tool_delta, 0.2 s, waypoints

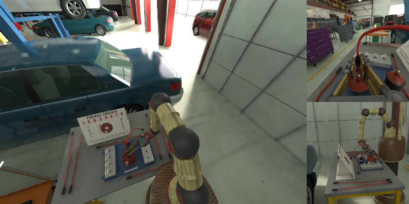R -197 878 285, -77 28 -58, -60 1 80, 17. Base. Camera 1013, 0 71 70, 100 0 0

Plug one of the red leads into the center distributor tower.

R492500503500499500483 B500500500
